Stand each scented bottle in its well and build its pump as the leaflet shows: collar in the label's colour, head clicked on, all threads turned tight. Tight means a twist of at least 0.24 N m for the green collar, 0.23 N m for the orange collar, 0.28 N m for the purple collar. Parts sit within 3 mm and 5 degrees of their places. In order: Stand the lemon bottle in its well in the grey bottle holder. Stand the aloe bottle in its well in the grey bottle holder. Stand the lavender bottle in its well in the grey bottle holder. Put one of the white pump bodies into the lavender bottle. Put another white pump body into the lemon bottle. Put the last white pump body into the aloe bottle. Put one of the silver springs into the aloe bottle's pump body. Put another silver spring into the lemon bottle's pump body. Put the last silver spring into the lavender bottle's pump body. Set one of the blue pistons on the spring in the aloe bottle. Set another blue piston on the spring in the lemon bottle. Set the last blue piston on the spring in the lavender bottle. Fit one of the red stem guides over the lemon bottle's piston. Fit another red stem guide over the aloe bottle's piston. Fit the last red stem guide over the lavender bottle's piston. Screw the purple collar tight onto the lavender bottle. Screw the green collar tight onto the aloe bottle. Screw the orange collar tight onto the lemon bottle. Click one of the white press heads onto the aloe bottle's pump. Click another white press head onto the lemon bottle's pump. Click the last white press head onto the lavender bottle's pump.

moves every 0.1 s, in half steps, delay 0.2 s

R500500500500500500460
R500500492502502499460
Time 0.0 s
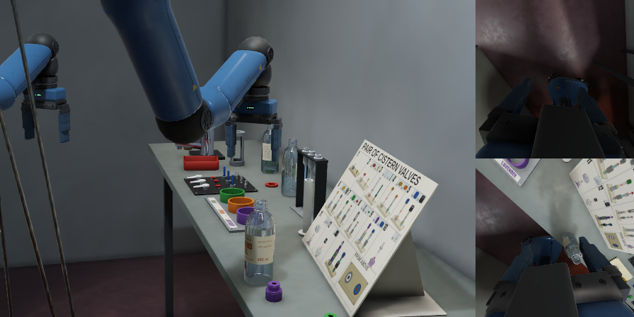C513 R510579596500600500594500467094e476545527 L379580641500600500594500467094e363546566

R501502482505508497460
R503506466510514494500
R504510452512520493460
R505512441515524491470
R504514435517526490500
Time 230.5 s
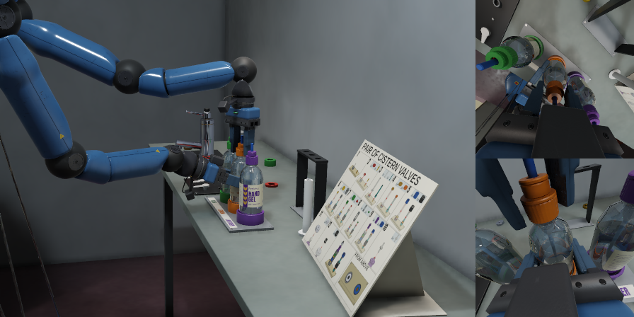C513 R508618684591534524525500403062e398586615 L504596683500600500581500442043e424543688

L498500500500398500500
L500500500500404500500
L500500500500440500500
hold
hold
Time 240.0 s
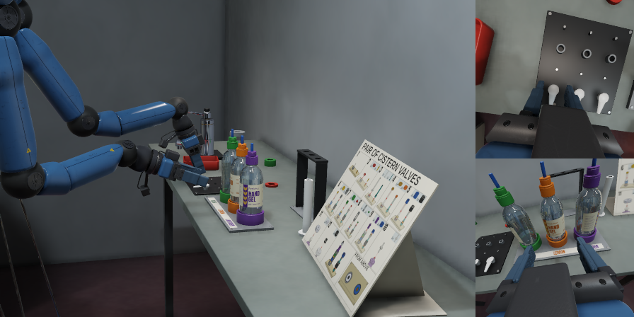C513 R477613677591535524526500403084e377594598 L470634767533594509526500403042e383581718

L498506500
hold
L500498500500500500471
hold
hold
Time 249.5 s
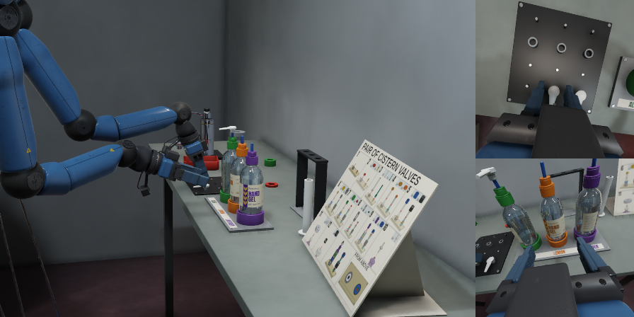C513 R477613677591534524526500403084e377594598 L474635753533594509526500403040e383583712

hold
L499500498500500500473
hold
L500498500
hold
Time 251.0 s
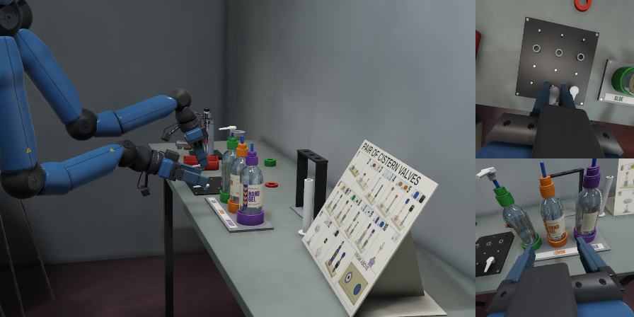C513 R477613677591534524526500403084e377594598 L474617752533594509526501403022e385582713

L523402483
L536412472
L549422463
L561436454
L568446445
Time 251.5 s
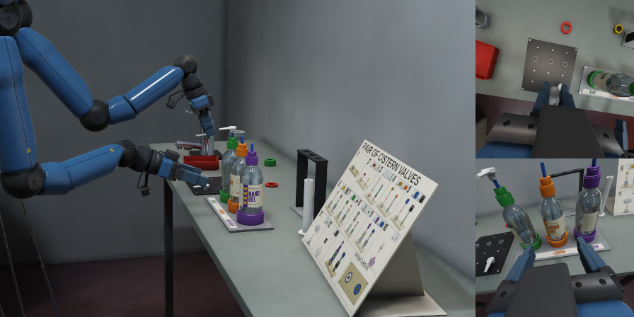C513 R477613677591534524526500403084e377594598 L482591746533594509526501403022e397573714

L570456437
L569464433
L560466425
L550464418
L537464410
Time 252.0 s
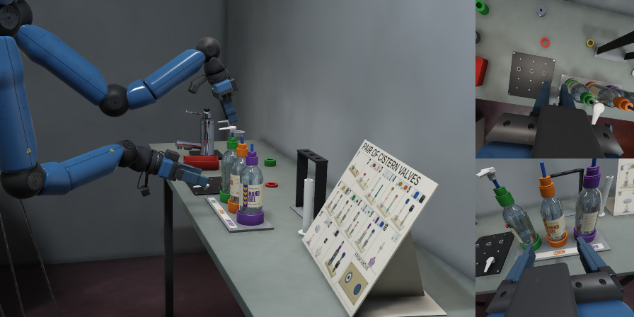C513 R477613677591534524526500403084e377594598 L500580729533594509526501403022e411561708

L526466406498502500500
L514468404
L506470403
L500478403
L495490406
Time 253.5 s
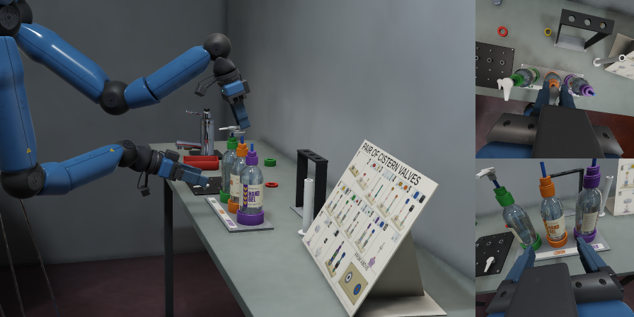C513 R477613677591534524526500403084e377594598 L505577684533594509525500403022e415558685

hold
L502508500500498502500
L504518501499496504500
L502520500
L500518500
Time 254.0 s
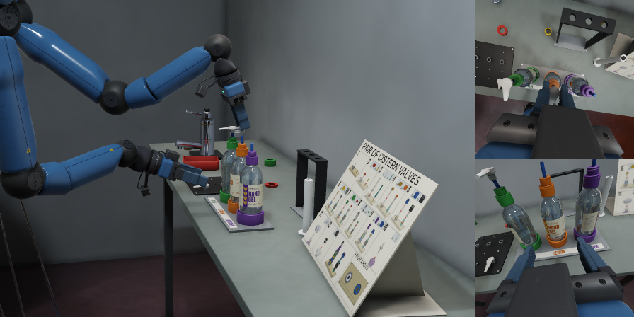C513 R477613677591534524526500403084e377594598 L506579684531595509527500404022e415558685

L500518502
L498522501
L498528500
L500532500
L501536502
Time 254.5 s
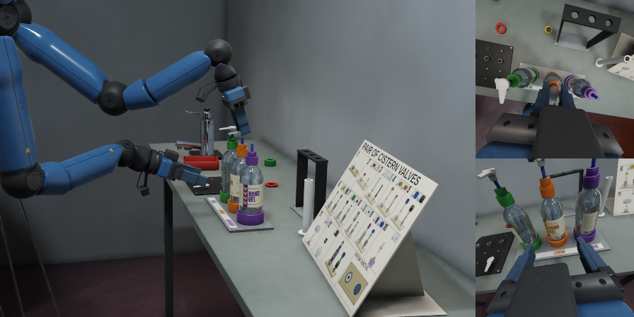C513 R477613677591534524526500403084e377594598 L506582684533594509527500404022e414559685

L501536502
L500534502
hold
hold
hold
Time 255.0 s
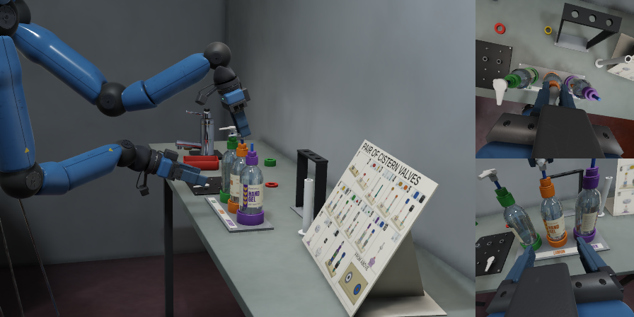C513 R477613676591534524526500403084e377594598 L506583684534594509527500404022e414560685

L500526502501500504500
L500518502502500500500
L500510502500500498500
L500504502500500498500
L500502502
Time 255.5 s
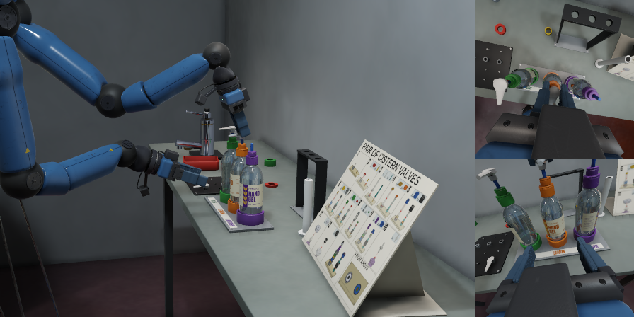C513 R477613676591534524526500403084e377594598 L506583684535593510527500404022e413561685

L500502500
hold
L500502500500500500518
hold
hold
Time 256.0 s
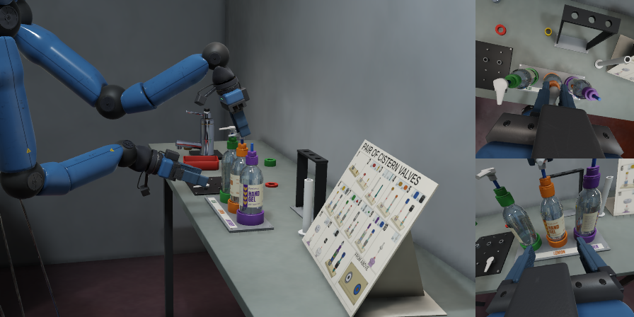C513 R477613677591534524526500403084e377594598 L506583684535593510527500404022e413561685

hold
hold
hold
L500496500
L500480502
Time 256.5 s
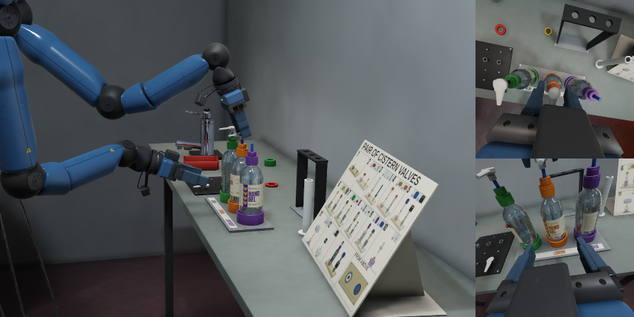C513 R477613677591534524526500403084e377594598 L506583684535593510527500404040e413561685

L499464506
L500452523
L504446542
L506462566
L507486584
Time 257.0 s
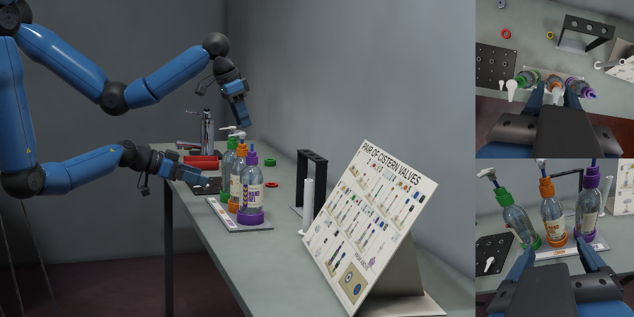C513 R477613677591534524526500403084e377594598 L506573689535593510527500404040e416557688

L503506596
L496520598500500502500
L480528594
L465526588
L449526580
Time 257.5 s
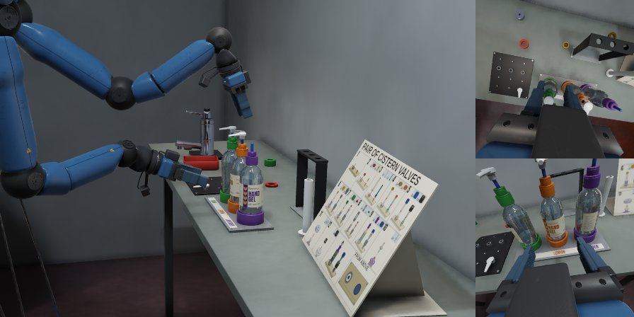C513 R477613677591534524526500403084e377594598 L505575714534594509527500404040e415558700

L435528570
L425534559500502500500
L423540551
L431554542501500502500
L442570533
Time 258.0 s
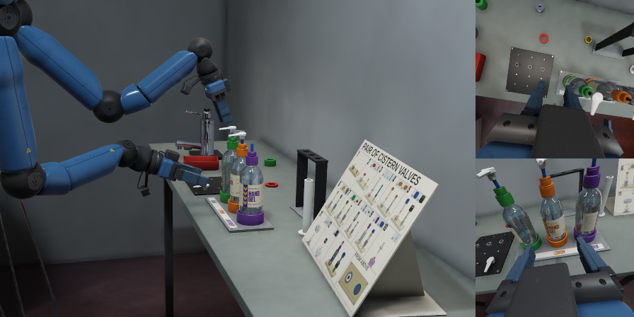C513 R477613677591534524526500403084e377594598 L488584733535593509526499403040e402571709

L459584523500500502500
L474592514
L486600507
L493600502
L498594501
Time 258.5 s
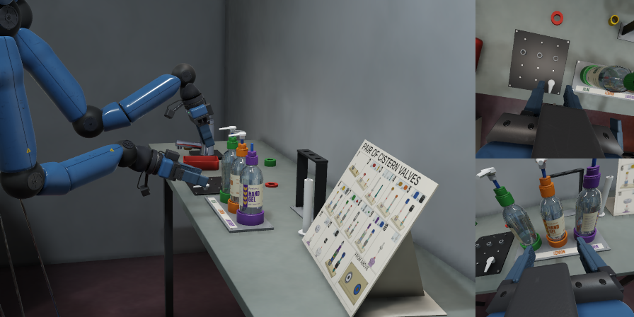C513 R477613677591534524526500403084e377594598 L478607739533594509526500403040e388581708

L500582500
L500560500
L499536498
L500516500
L500504500
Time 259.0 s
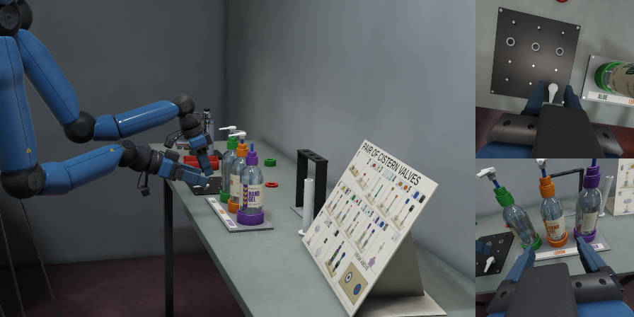C513 R477613677591534524526500403084e377594598 L477627739533594509526500403040e383584707

hold
hold
hold
L500518500
L500536500500502502500
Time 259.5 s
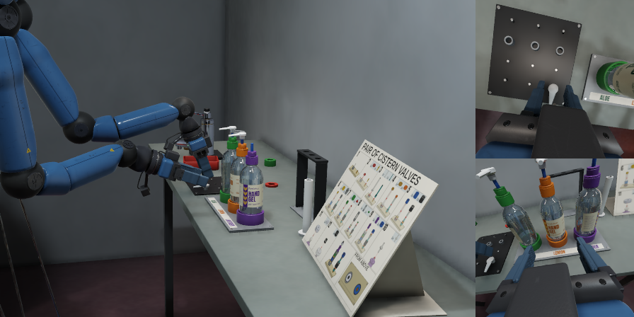C513 R477613677591534524526500403084e377594598 L477628739533594509526500403040e383584707

L498538500
L500530500
L500518500
hold
hold
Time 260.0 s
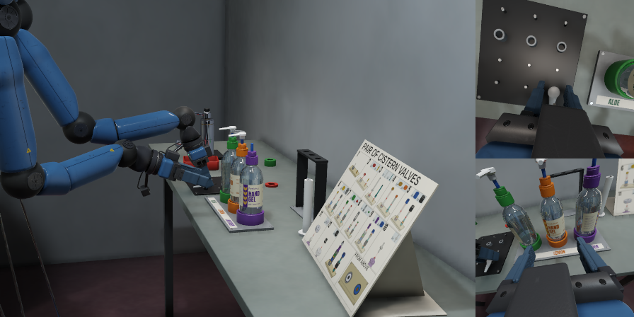C513 R477613677591534524526500403084e377594598 L477636739533594508525500403040e383584707

L498498500500500500473
hold
L500500500
hold
hold
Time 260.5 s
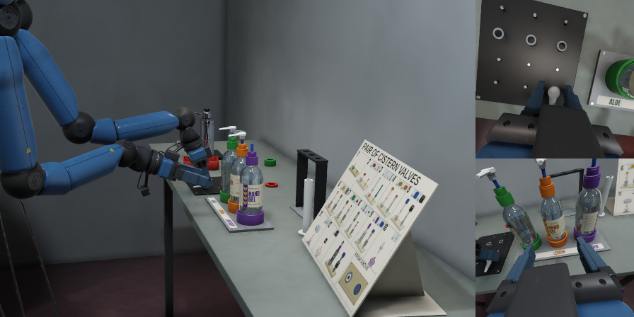C513 R477613677591534524526500403084e377594598 L477636739533594508525500403034e383584707

hold
L500496500
L500482500
L499462498
L499438489
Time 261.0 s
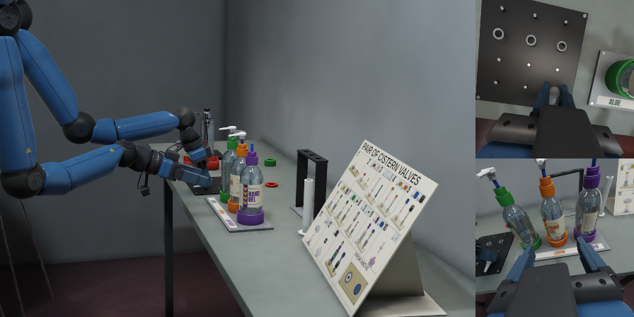C513 R477613677591534524526500403084e377594598 L477634739533594508525500403022e383584707

L499422479
L498414467
L498416452
L497424437
L496434425
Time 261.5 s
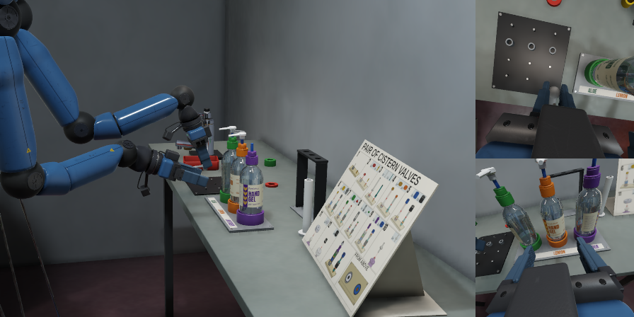C513 R477613677591534524526500403084e377594598 L477614731533594509525500403022e385583705

L496444417500500500500
L497450413
L502452410
L506452411
L514452411
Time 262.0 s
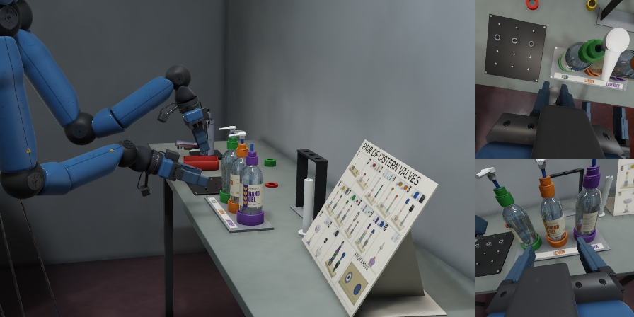C513 R477613677591534524526500403084e377594598 L476598709533594509526500403022e388582697

L522452415
L531452419
L539450421
L548450425
L553452429
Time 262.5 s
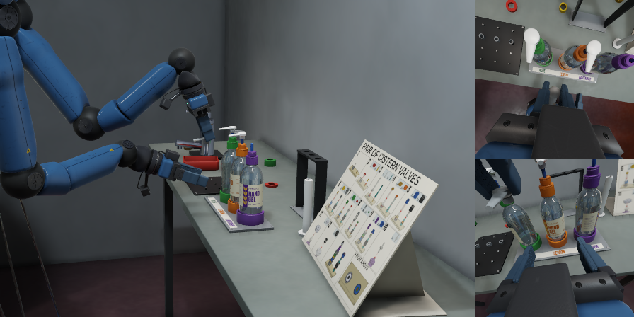C513 R477613677591534524526500403084e377594598 L483585685533594509526500403022e399575687

L558452432
L564454436
L567462439
L568476443
L563498456
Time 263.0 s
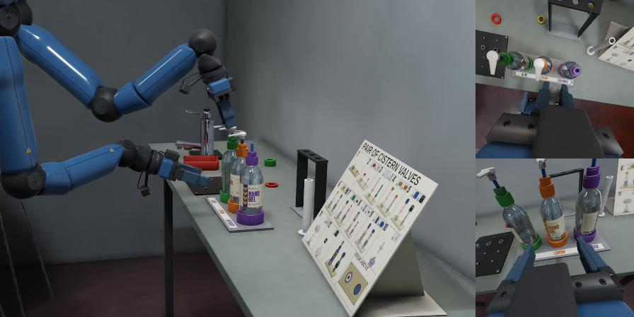C513 R477613677591534524525500403084e377594598 L500572667532594509526500403022e414558676

L554518473
L536528487
L519526497
L508516502
hold
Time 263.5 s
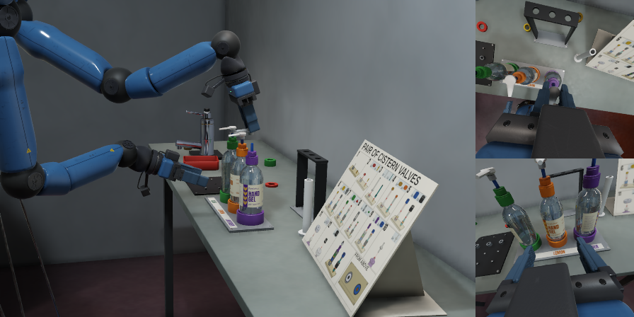C513 R477613677591534524526500403084e377594598 L512576659532594509525500403022e420548673

hold
L500500500
hold
hold
hold
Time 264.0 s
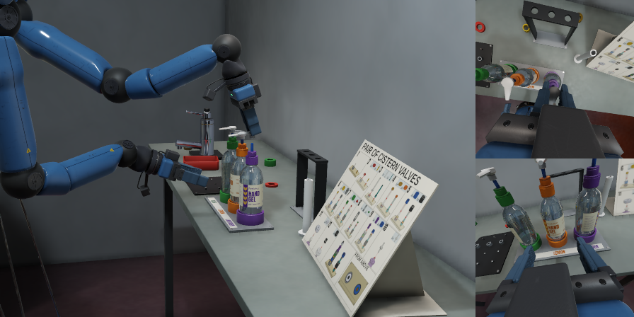C513 R477613677591534524526500403084e377594598 L512577659533594509525500403022e420548673

L500510502500500502500
L500522502499500504500
L500522500
L500518498
L498518500
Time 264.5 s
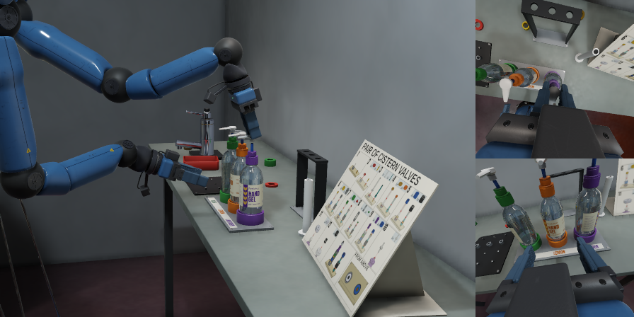C513 R477613677591534524526500403084e377594598 L512580660531595508525500403022e420548673

L498520500
L498526500
L500530500
L500536502
L500538502
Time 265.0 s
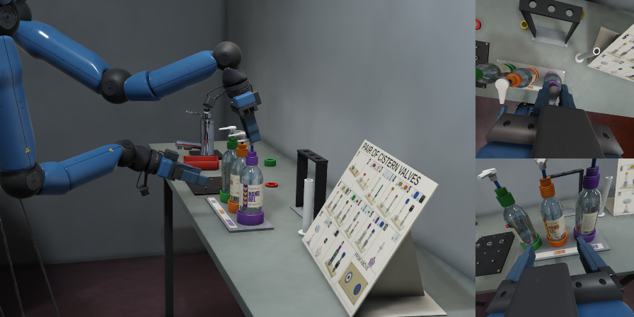C513 R477613677591534524526500403084e377594598 L512582659533594508525500403022e419549673

hold
hold
hold
L500526502501500504500
L498518501502500500500
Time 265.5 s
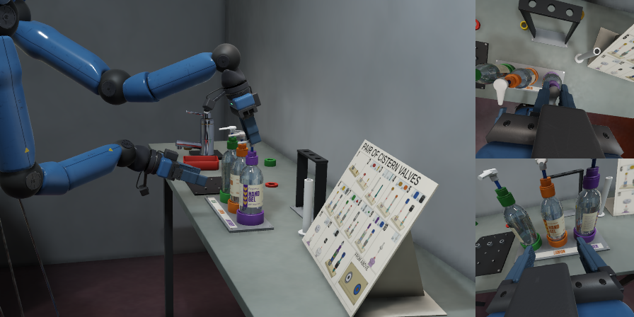C513 R477613677591534524526500403084e377594598 L512583659533594508525499403022e419549673

L498510501
L498504501500500498500
L500502502
hold
hold
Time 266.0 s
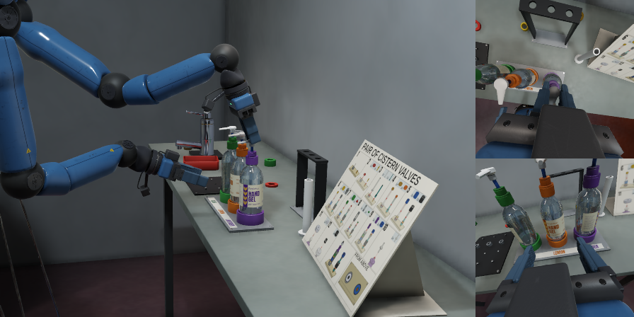C513 R477613677591534524526500403084e377594598 L512583659535593509525500403022e418552673

L500502502502500500518
hold
hold
L500502500
hold
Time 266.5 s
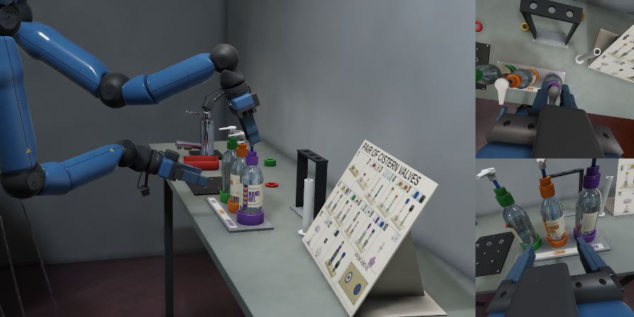C513 R477613677591534524526500403084e377594598 L512583660535593510525500403040e418551673

hold
L498496500
L496486499
L494472499
L484454496
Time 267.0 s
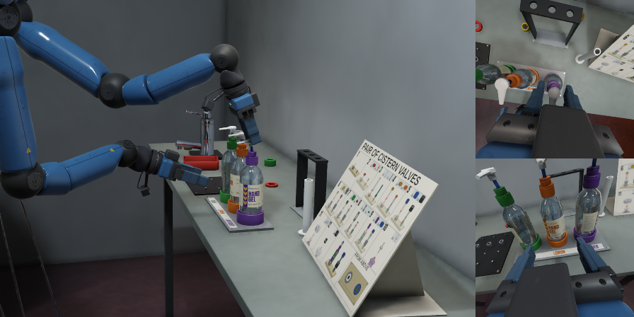C513 R477613677591534524526500403084e377594598 L512582660535593510525500403040e418551673

L473442491
L456444487
L442454483
L440476485
L448496487
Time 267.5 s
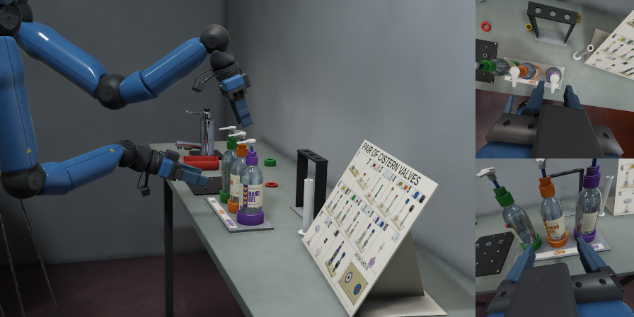C513 R477613677591534524526500403084e377594598 L503568657535593509525500403040e416554671

L465510491
L481512495
L492508498
hold
hold
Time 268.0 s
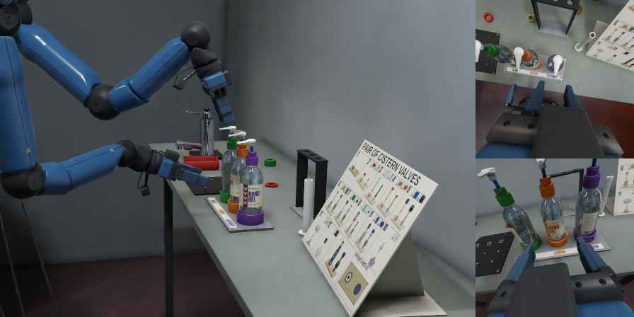C513 R477613677591534524526500403084e377594598 L494569655535593510525500403040e411559670

hold
L510502502
L525506506
L545512511498498501500
L558516517
